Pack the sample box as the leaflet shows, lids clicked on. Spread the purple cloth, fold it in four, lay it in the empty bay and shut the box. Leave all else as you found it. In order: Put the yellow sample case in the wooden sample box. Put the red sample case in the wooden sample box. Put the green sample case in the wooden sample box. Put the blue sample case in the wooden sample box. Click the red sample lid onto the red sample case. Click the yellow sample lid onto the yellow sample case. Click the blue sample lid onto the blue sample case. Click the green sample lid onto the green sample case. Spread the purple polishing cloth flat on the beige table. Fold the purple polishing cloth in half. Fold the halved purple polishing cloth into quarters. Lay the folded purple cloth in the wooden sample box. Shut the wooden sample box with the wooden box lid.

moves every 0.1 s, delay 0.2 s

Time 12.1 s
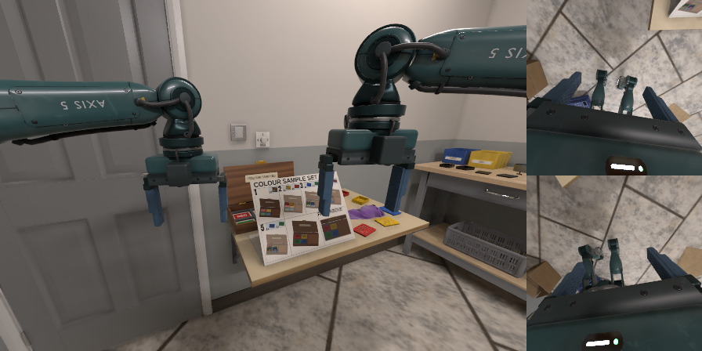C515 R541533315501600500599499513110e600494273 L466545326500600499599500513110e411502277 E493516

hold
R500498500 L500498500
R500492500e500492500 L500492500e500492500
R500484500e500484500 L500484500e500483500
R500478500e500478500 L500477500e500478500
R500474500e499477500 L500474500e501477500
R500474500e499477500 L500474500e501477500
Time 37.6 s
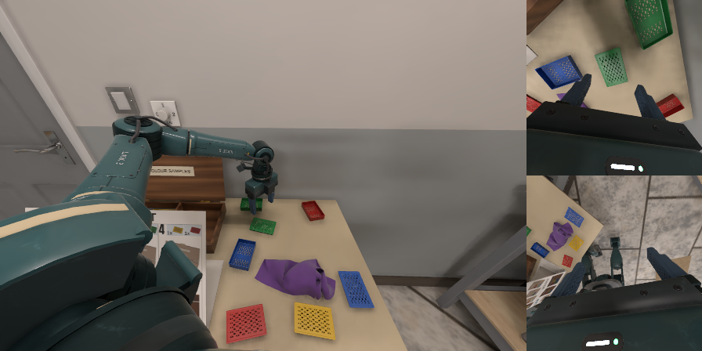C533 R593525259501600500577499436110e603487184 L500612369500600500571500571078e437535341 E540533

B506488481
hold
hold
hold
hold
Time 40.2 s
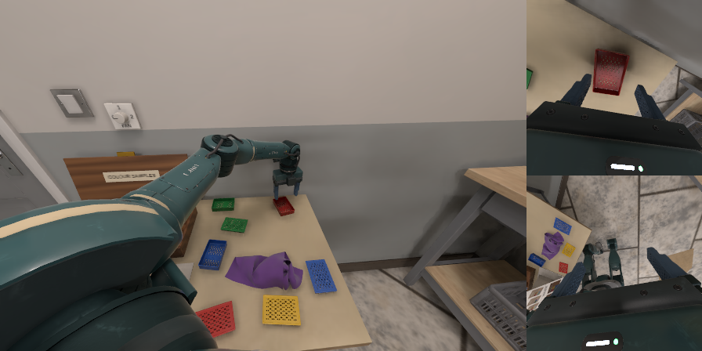C533 R593525259501600500577499436110e602487187 L525622396500600500596500527078e474546345 E540533

L493520495500496500500
L494523496500497500500
L497521498500498500500
L500516500
L500512500
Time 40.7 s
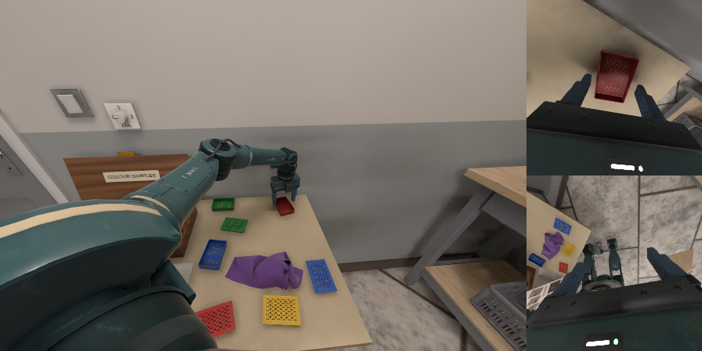C533 R593525259501600500577499436110e602487186 L523631394500600500595500532078e472550345 E540533

L501507500
hold
L500500500
hold
hold
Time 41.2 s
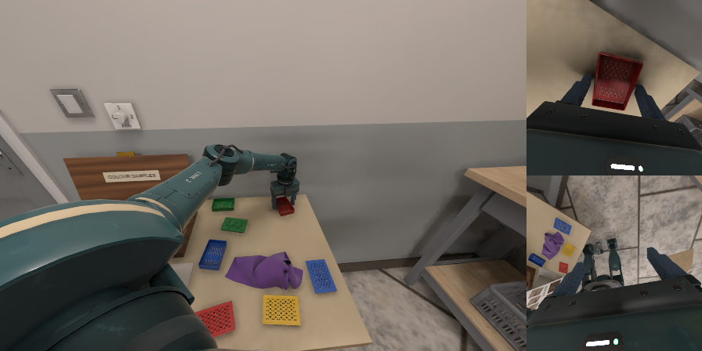C533 R593525259501600500577499436110e602487187 L523634394500600500595500532078e473552344 E540533

hold
L500500500500500500478
hold
hold
hold
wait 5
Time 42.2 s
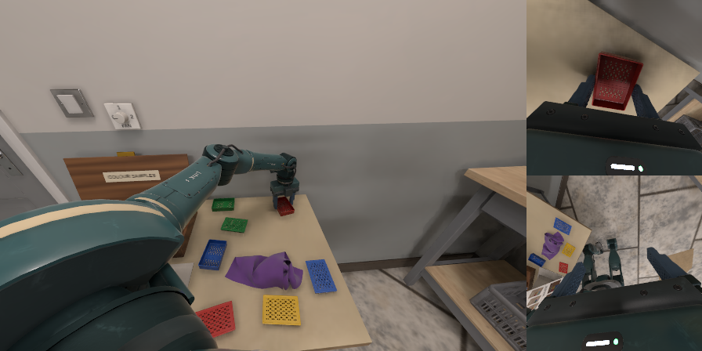C533 R593525259501600500577499436110e602487187 L523634394500600500595500532064e473552344 E540533

hold
L500490500
L499479499
L494469495500497500500e481477504
L486467489500494500500e471471505
L471473480499489500500
L458483471499485500500
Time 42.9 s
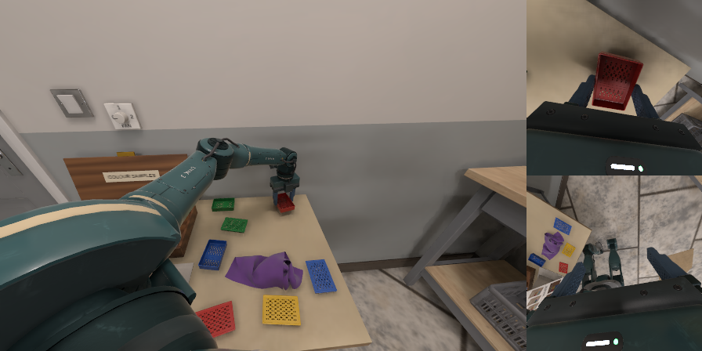C533 R593525259501600500577499436110e602487186 L521625393500600501594500535064e465544346 E540533

L452488466499482500500
L452489465499481500500
L452490465499481500500
L452490466499482501500
L459491470499484501500
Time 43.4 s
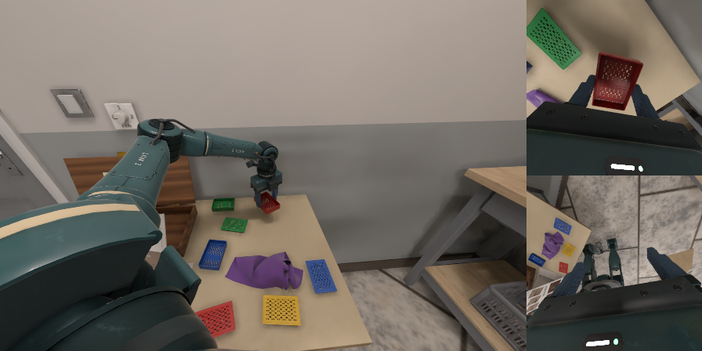C533 R593525259501600500577499436110e603487187 L499616377501600501580499560064e433537341 E540533

L468493477499488500500
L482497488499493500500
L494500496
hold
L500500500
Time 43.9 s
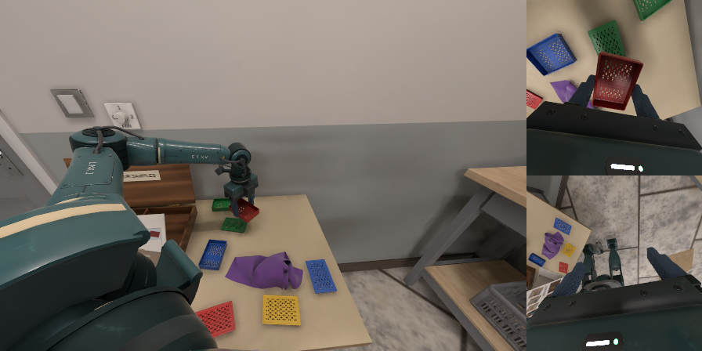C533 R593525259501600500577499436110e603487187 L483612365501600500565500576064e417539333 E540533

hold
B499503504
B497508510
B494514517
B492519524
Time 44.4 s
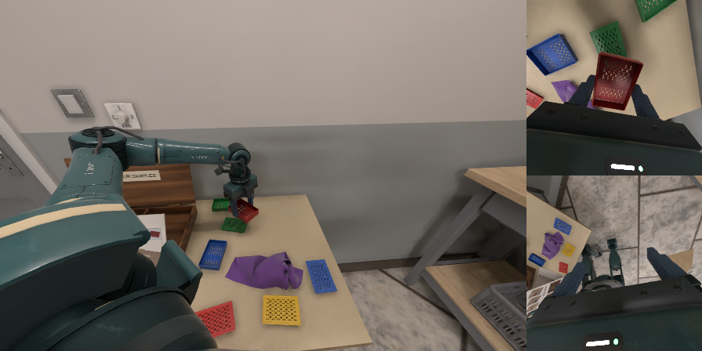C533 R593525259501600500577499436110e602487187 L483612365500600500565500576064e416539333 E540533

B490524530
B488528535
B487531539
B486533542
B485535545
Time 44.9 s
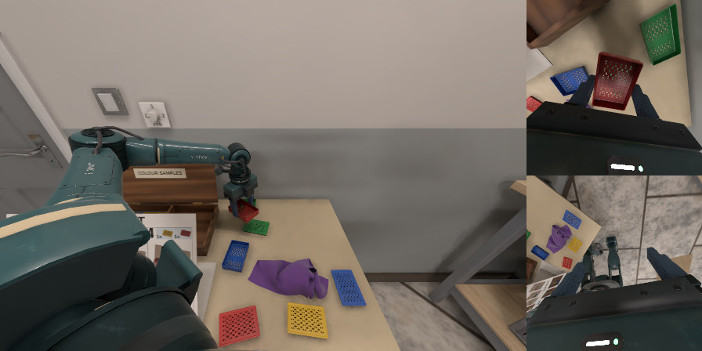C533 R593525259501600500577499436110e601487189 L483612365500600500565500576064e414539332 E540533

B484536546
B484536546
B485535544
B486533542
B487530538
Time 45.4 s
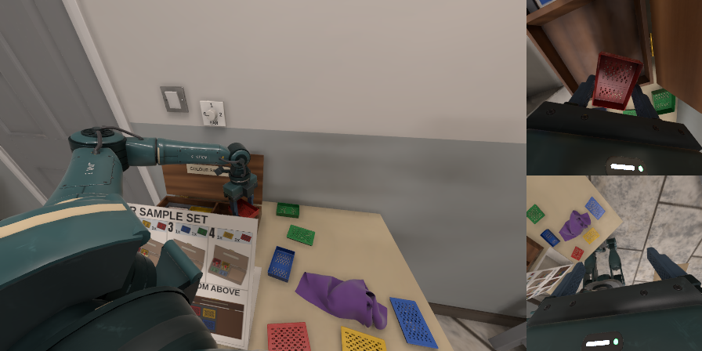C533 R593525259501600500577499436110e601487189 L483612365501600500565500576064e414539332 E540533

B488527534
B490523529
B493518523
B495512516
B497507509
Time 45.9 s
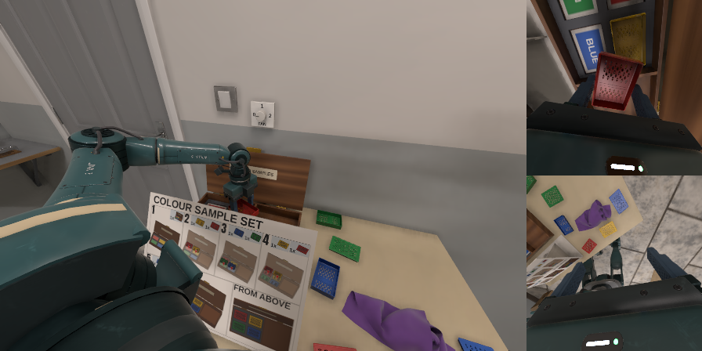C533 R593525259501600500577499436110e602487188 L483612365501600500565500576064e416539332 E540533

hold
hold
hold
hold
hold
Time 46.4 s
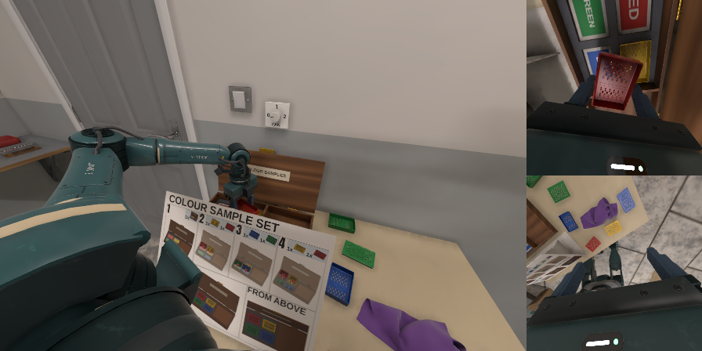C533 R593525259501600500577499436110e602487186 L483612365500600500565500576064e417539333 E540533

L480504513500493500500
L460508525500486500500
L450510531500483500500
L450509531500483500500
L451509531501483500500
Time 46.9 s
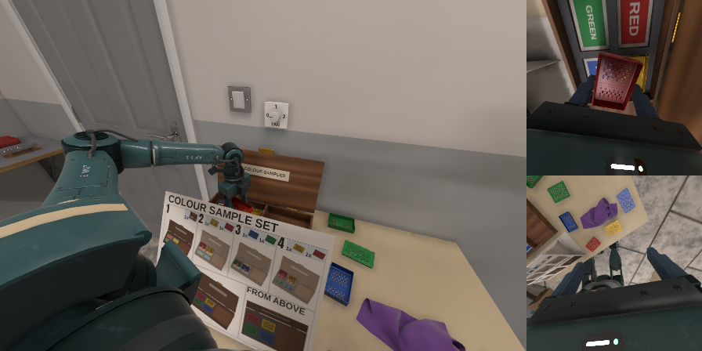C533 R593525259501600500577499436110e603487186 L472614372501600499555500584064e412541329 E540533

L454509528501484501500
L471506518501490501500
L490503507
L500501501
L501501500500500500500
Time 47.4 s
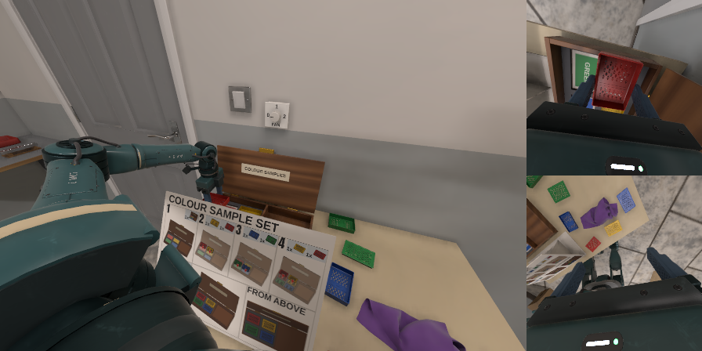C533 R593525259501600500577499436110e603487186 L451619385500600500532500595064e409542326 E540533

L501501500
hold
hold
hold
hold
hold
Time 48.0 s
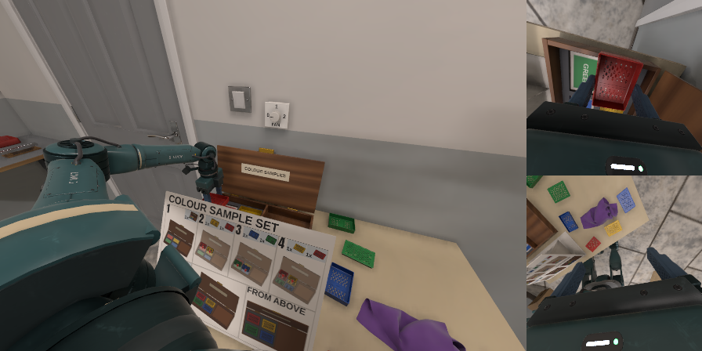C533 R593525259501600500577499436110e603487186 L451619385500600500532500595064e409542326 E540533

L501500500
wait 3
L507501502
L514504504
L518509506500501500500
L517513506
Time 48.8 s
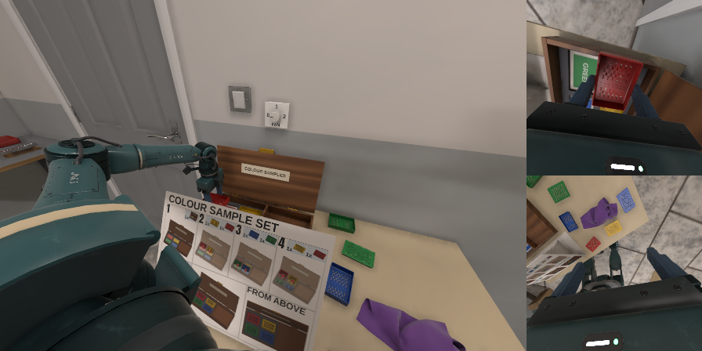C533 R593525259501600500577499436110e603487187 L454619386500600500532500595064e412542328 E540533

L511517503e513499510
L503520501e508500506
L500517500e505502504
L500513500e503502504
L500509500
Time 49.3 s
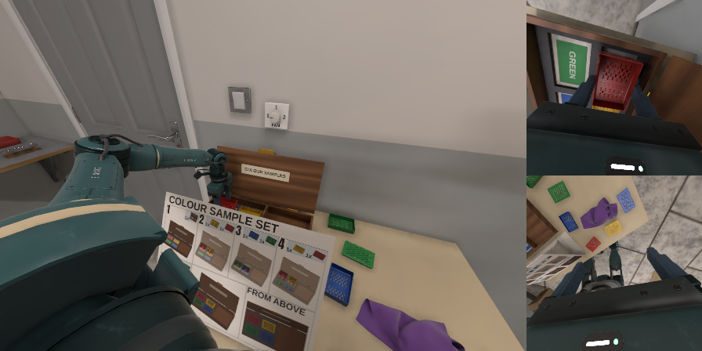C533 R593526259501600500577499436110e603487186 L459628387500600500533500594064e418543333 E540533

L500507500
L500507500
L500507500
hold
hold
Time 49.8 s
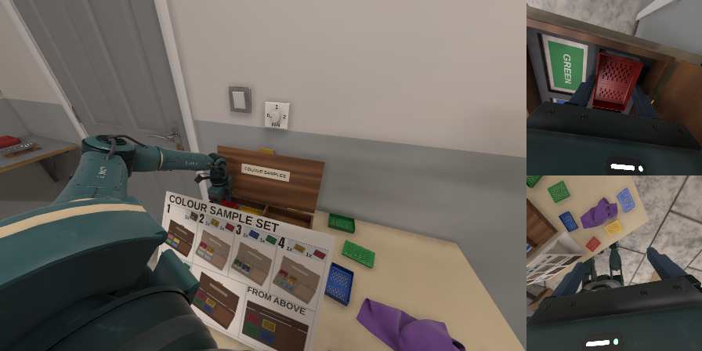C533 R593525259501600500577499436110e603487187 L459631388501600500533500594064e419543334 E540533

hold
L500502499
L499500499
hold
L499501500
hold
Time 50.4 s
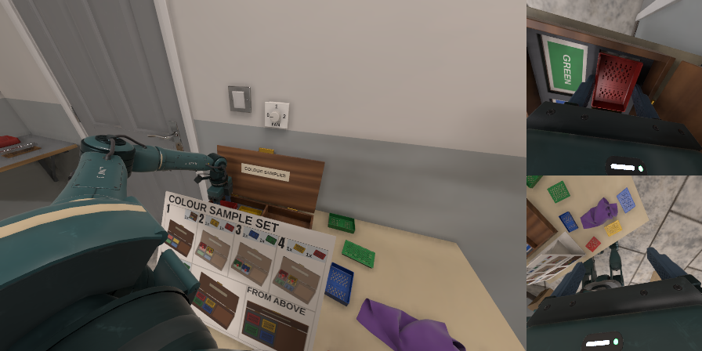C533 R593525259501600500577499436110e602487187 L459631387500600500533500594064e418543333 E540533

L500501500
L500503500
L500504500
hold
L499504500
hold
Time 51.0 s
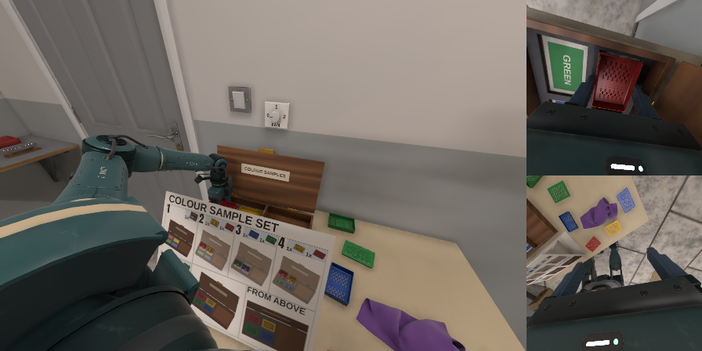C533 R593525259501600500577499436110e602487187 L459631388499600501533500594064e419543334 E540533

hold
L500500500500500500500
hold
hold
hold
L500501500500500500510
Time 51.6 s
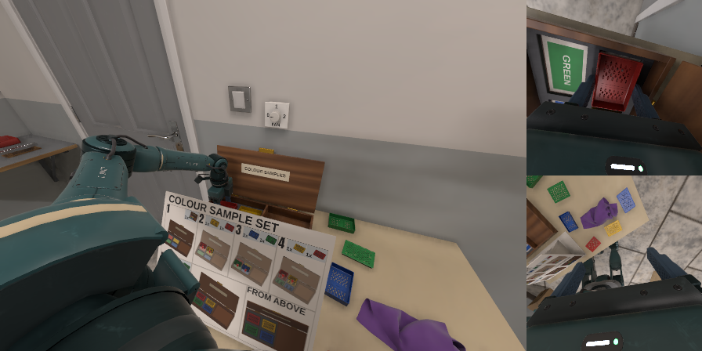C533 R593525259501600500577499436110e602487186 L459631387499600501533500594064e418543333 E540533

L500501500500500500507
hold
hold
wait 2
L500489500500500499507
L500479500
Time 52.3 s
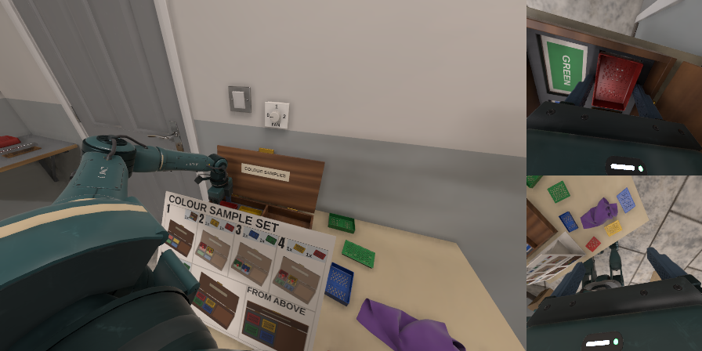C533 R593525259501600500577499436110e602487186 L459631387499600501533500594071e418543334 E540533

L500474500
L500473499
L503473498
L509475495499499500500
L529483483499498500500
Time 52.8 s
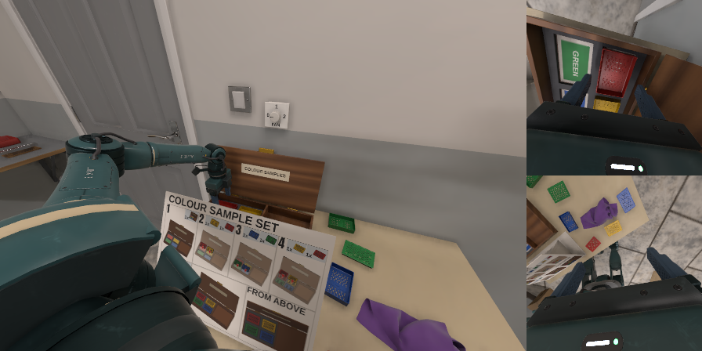C533 R593525259501600500577499436110e603487187 L459618387500600501533499594078e414541331 E540533

L549492472500497500500
L560496466500496500500e522492514
L560496466499495500500
L551496471500496500500
L539498477500497500500
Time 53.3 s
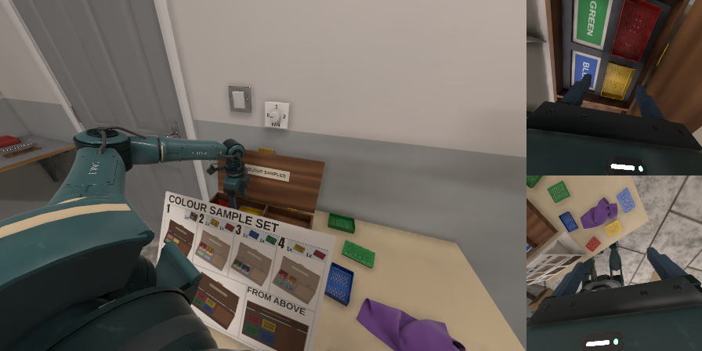C533 R593525259501600500577499436110e602487187 L483613374500600500527500596078e422538335 E540533

L522499488
L507500496
L500500500
hold
hold
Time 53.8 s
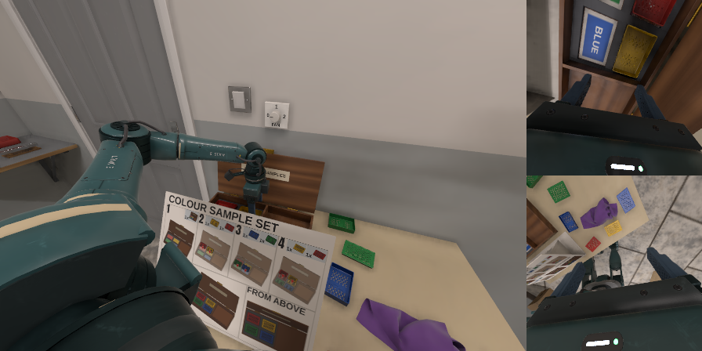C533 R593525259501600500577499436110e603487186 L494612367500600501525500597078e428537338 E540533

hold
hold
L499500501
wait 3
B500498498
B502493494
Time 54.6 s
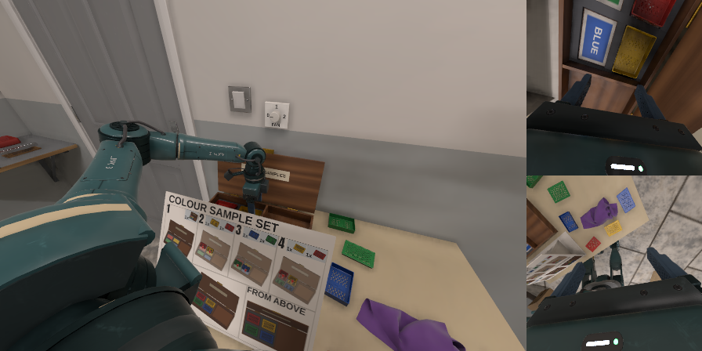C533 R593525259501600500577499436110e603487186 L494612368500600500525500597078e427537338 E540533

B503486488
B505478482
B505472477
B506468473
B506467472
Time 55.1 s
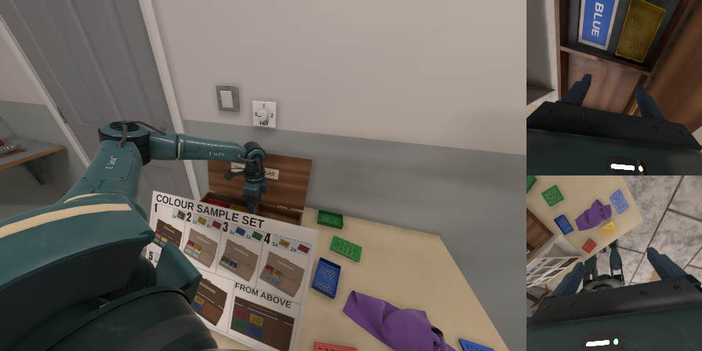C533 R593525259501600500577499436110e603487186 L494612368500600500525500597078e428537338 E540533

B507468472
B506470475
B505474478
B504480483
B503487489
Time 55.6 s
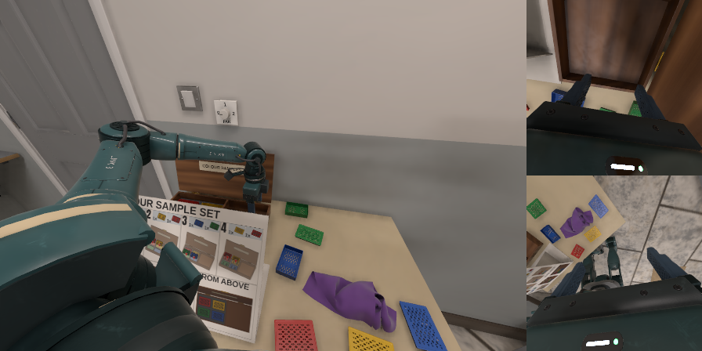C533 R593525259501600500577499436110e602487187 L494612368500600500525500597078e427537338 E540533

hold
hold
hold
L521500511500499500500 B500499500
L543501522500497500500
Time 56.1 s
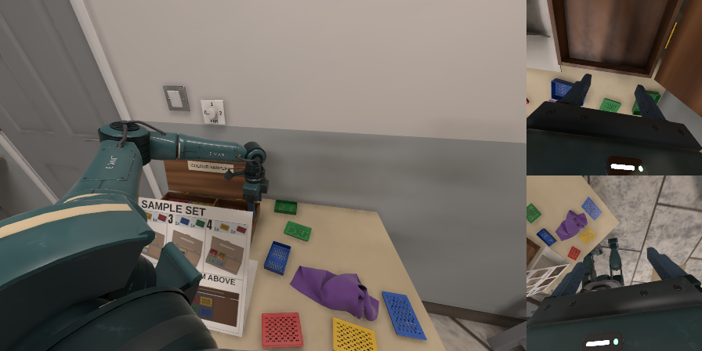C533 R593525259501600500577499436110e603487186 L494612368500600500525500597078e428537338 E540533

L552507527500497500500
L549514526500497500500
L547520525500497499500
L544523523500497499500
L527516514
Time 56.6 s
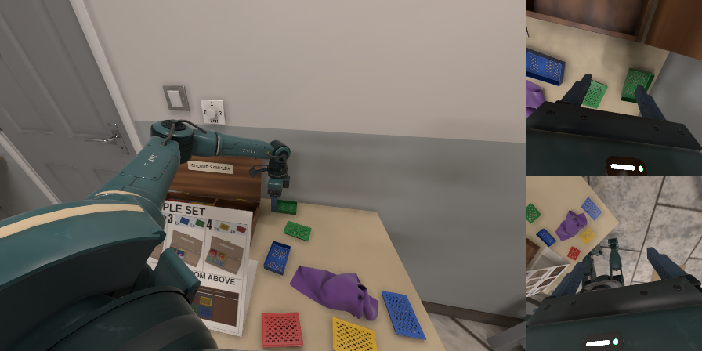C533 R593525259501600500577499436110e603487186 L518618380500600500520500598078e455540346 E540533

L509506505
L500500502
hold
hold
Re500500500 Le502496500
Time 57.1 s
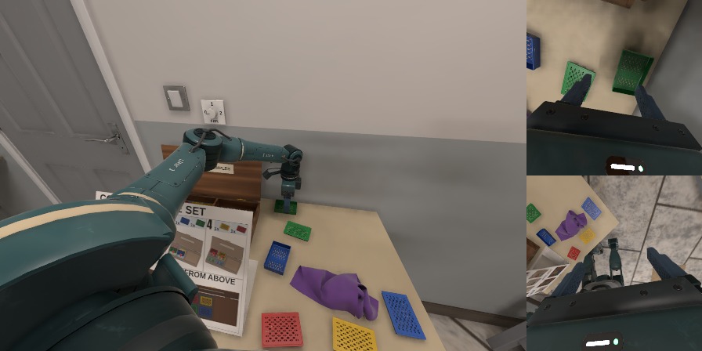C533 R593525259501600500577499436110e603487187 L525622384500600500518500598078e464543346 E540533

Le505491499
Le505487499
Le506486499
Le508486499
Le509487499
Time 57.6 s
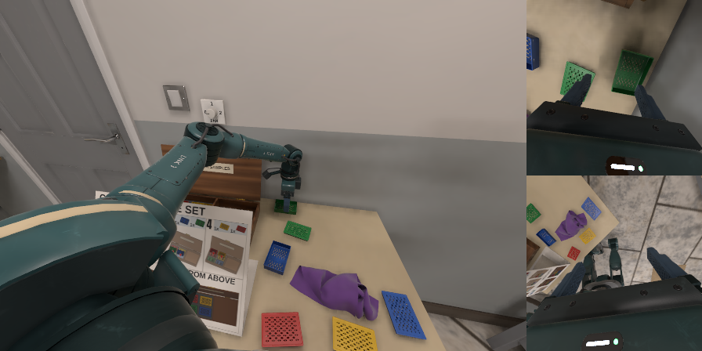C533 R593525259501600500577499436110e602487186 L525622384500600500518500598078e466538346 E540533

Le508490499
hold
hold
hold
L500501500
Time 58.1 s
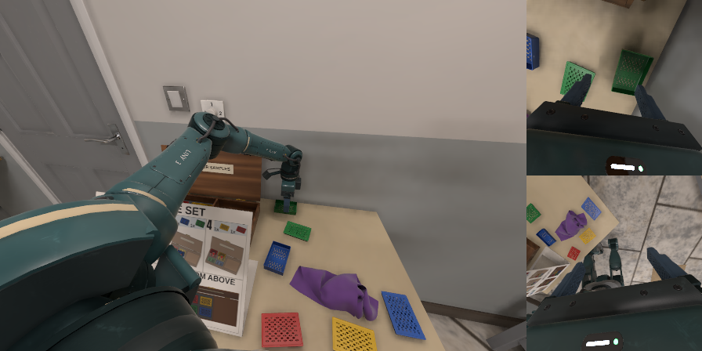C533 R593526259501600500577499436110e603487186 L525622384500600500518500598078e469534345 E540533

hold
L500502500e498506501
Le497507501
hold
hold
hold
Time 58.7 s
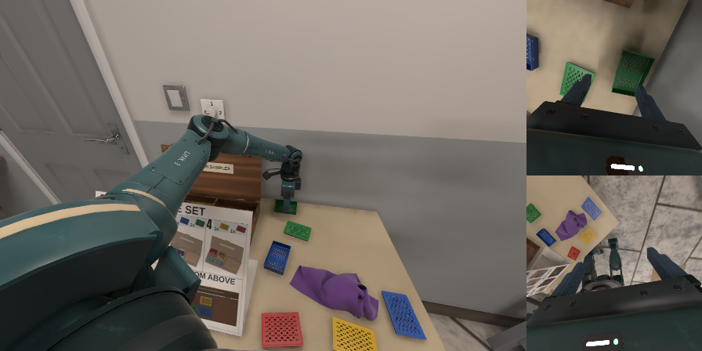C533 R593525259501600500577499436110e602487186 L525622384500600500518500598078e468536345 E540533

hold
L498506495e495504501
L496512490e489508501
L494517487500501500500e491510502
L495519487
L497519490
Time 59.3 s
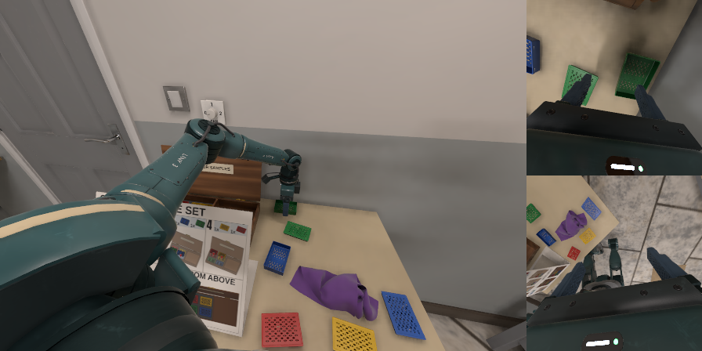C533 R593526259501600500577499436110e603487186 L523627381500600500519500598078e465539346 E540533

L498516494
L498511492
L498506487e493504501
L497502485e489504501
L497500485
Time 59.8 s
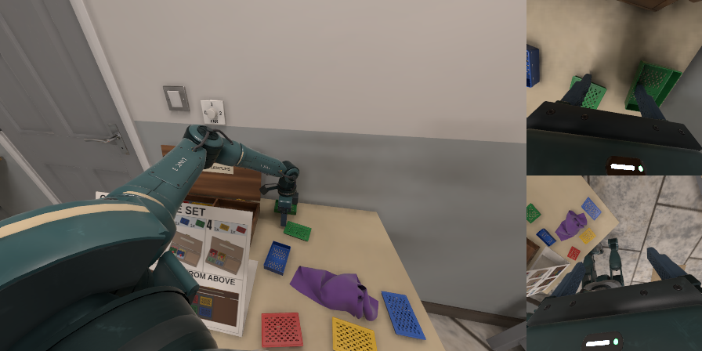C533 R593526259501600500577499436110e603487186 L522634375500600500519500598078e463542346 E540533

L497500487
L498500490
L500499497
L501495503
L502487508
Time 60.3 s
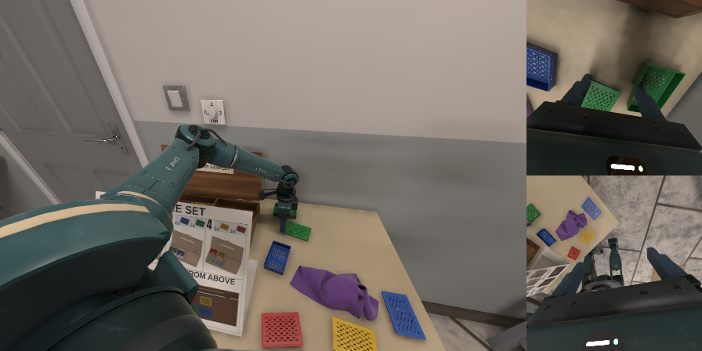C533 R593525259501600500577499436110e603487187 L521634370500600500519500598078e460541346 E540533

L502480512
L504483523
L506490532
L507496532
L505498525
